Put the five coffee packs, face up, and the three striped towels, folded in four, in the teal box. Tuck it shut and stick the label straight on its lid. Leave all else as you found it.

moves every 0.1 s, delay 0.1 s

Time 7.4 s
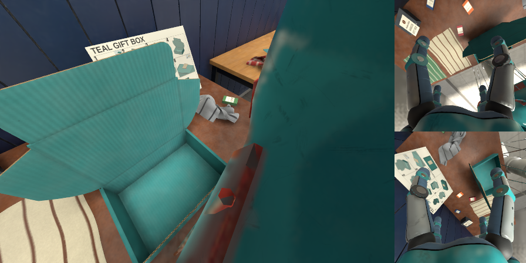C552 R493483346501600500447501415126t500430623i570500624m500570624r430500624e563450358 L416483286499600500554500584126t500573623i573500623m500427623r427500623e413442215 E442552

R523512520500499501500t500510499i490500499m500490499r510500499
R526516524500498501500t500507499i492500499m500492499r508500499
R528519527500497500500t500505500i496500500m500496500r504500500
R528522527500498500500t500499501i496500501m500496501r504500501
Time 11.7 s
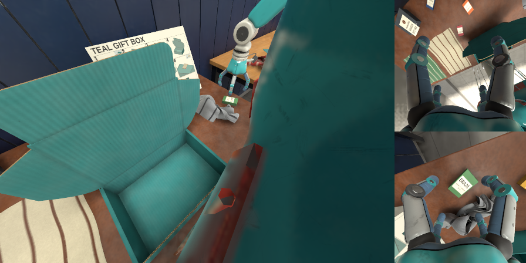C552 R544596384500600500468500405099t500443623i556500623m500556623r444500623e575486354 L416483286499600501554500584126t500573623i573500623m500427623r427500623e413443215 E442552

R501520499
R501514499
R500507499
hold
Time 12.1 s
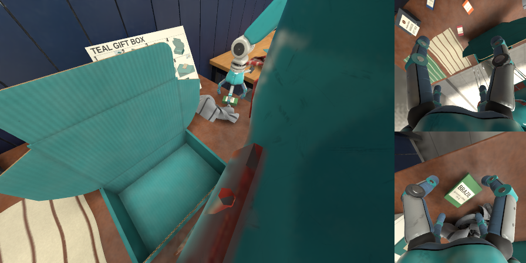C552 R544605384500600500468500405099t500443623i556500623m500556623r444500623e573493352 L416483286499600501554500584126t500573623i573500623m500427623r427500623e413443215 E442552

hold
hold
R501500500
R501502501
R500503501
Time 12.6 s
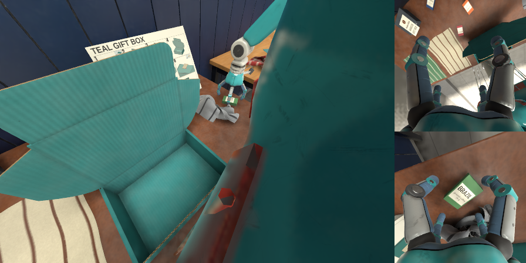C552 R544606384500600500468500405099t500443623i556500623m500556623r444500623e573493352 L416483286499600501554500584126t500573623i573500623m500427623r427500623e413443215 E442552

R500504501501501500500
R500504501
R501504500e494503501
R501504500e494503501
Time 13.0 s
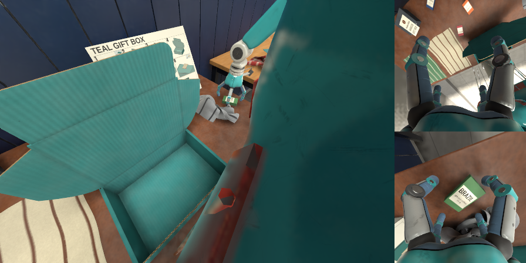C552 R544608384500600500467500406099t500443623i556500623m500556623r444500623e571495352 L416483286499600500554500584126t500573623i573500623m500427623r427500623e413443215 E442552

R500504500e497506499
R501504499
R501504500
R500504500
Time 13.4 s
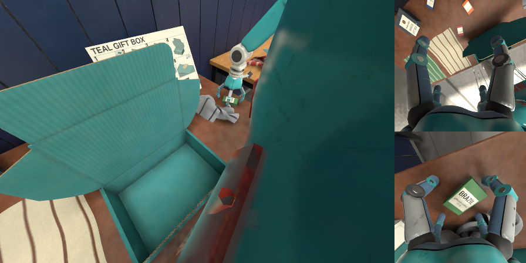C552 R544610384500600501467500406099t500443623i556500623m500556623r444500623e570497352 L416484286499600500554500584126t500573623i573500623m500427623r427500623e413443215 E442552

R500504500
R501503499
R501501499
R501499499
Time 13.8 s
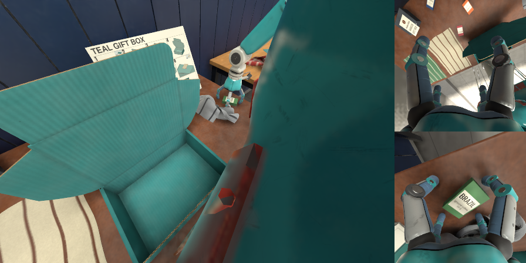C552 R544612385500600501467500406099t500443623i556500623m500556623r444500623e570499351 L416484286499600501554500584126t500573623i573500623m500427623r427500623e413443215 E442552

Ri501500500
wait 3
Ri501500500
Rt500505500i495500500m500495500r505500500
hold
Ri495500500m500495500r505500500
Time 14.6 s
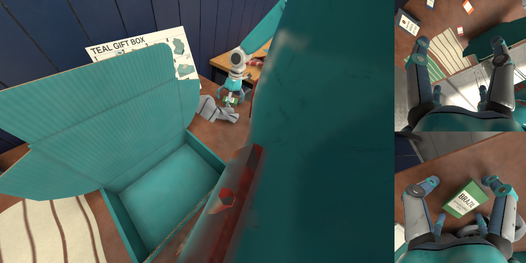C552 R544612384500600501467500406093t500447623i554500623m500553623r447500623e570499351 L416484286499600501554500584126t500573623i573500623m500427623r427500623e413443215 E442552

Rt500502500i494500500m500495500r505500500
Ri494500500m500495500r505500500
Rt500502500i494500500m500495500r505500500
Rt500503500i494500500m500495500r505500500
Rt500504500i495500500m500495500r505500500
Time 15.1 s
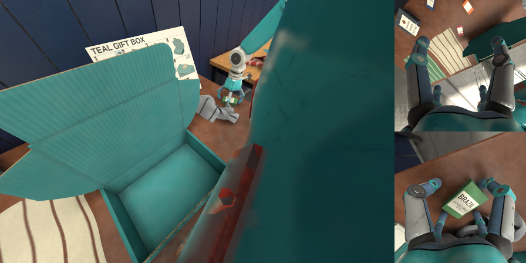C552 R544612384500600501467500406084t500449623i548500623m500547623r453500623e570499351 L416484286499600501554500584126t500573623i573500623m500427623r427500623e413443215 E442552

Ri495500500m500495500r505500500
Rt500504500i495500500m500495500r505500500
Rt500504500i495500500m500495500r505500500
Rt500505500i500500501m500495500r501500500
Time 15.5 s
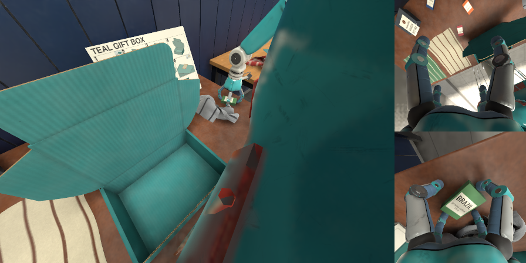C552 R544612384500600501467500406074t500454623i544500623m500541623r458500623e570499351 L416484286499600500554500584126t500573623i573500623m500427623r427500623e413443215 E442552

Rt500505500m500495500r499500500
Rt500505500m500495500
Rt500505500m500495500
Rt500505500m500495500
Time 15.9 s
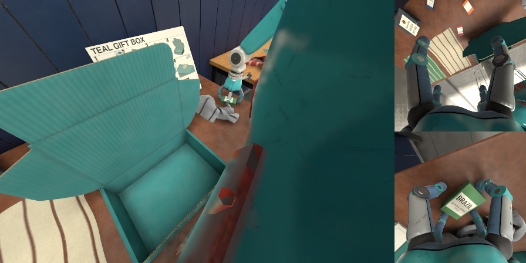C552 R544612384500600501467500406063t500460623i544500623m500536623r457500623e570499351 L416484286499600501554500584126t500573623i573500623m500427623r427500623e413443215 E442552

R501499500500500500500t500505500m500495500
Rt500505500m500495500
Rt500506500m500495500
Rt500506500m500495500
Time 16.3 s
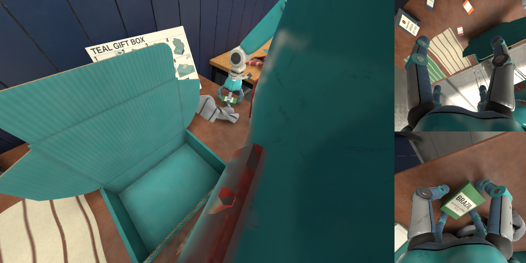C552 R544612384500600500467500406051t500466623i544500624m500531623r457500623e570499351 L416484286499600500554500584126t500573623i573500623m500427623r427500623e413443215 E442552

Rt500506500m500495500
Rt500506500m500494500
Rt500501500m500499500
Rt500504498i493500499m500494497r506500499
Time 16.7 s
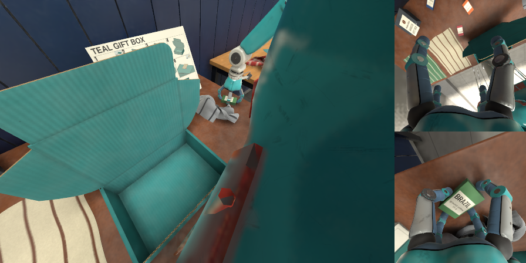C552 R544612385500600500467500406042t500472624i544500624m500527624r457500623e570499351 L416484286499600501554500584126t500573623i573500623m500427623r427500623e413443215 E442552

Rt500508497i487500498m500488495r512500498
Rt500510496i484500497m500485494r515500497
Ri486500498r514500498
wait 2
R500491499
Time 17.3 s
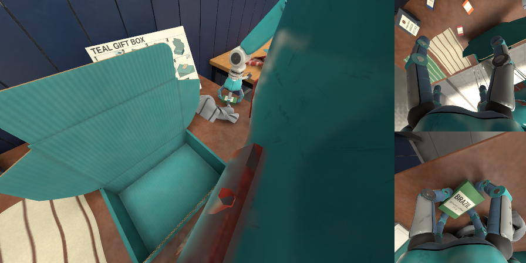C552 R544612385500600500467500406040t500473623i542500623m500526623r459500623e570499351 L416484286499600500554500584126t500573623i573500623m500427623r427500623e413443215 E442552

R500482499
R501473499
R501467497499499500500
R500463491499496500500
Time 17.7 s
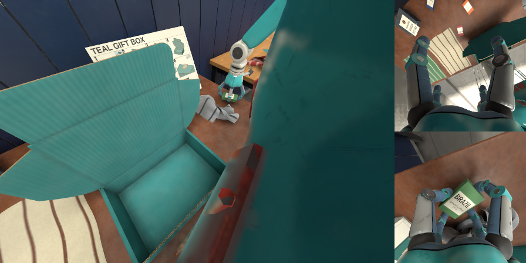C552 R544604384500600501467501406040t500473623i542500623m500526623r459500623e574489353 L416484286499600500554500584126t500573623i573500623m500427623r427500623e413443215 E442552

R499462482499494500500
R498466471500491500500
R496472464500488500500
R495478460499487500500
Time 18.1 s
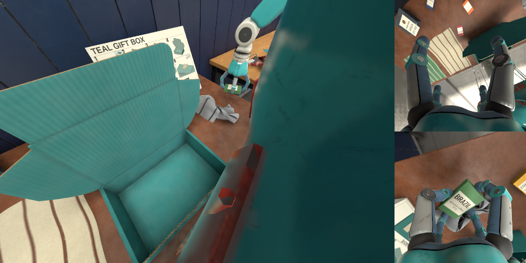C552 R543588375500600501478501402040t500473623i542500623m500526623r459500623e580474354 L416484286499600500554500584126t500573623i573500623m500427623r427500623e413443215 E442552

R494482458499487500500
R492487456500486500500
R489491456500486500500
R488494456499486500500
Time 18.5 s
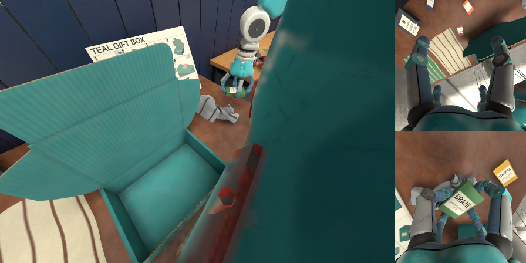C552 R539582357500600500499500400040t500473623i542500623m500526623r459500623e582469353 L416484286499600500554500584126t500573623i573500623m500427623r427500623e413443215 E442552

R487495456499486500500
R486496457500486500500
R486497457500486500500
R485497457499487500500
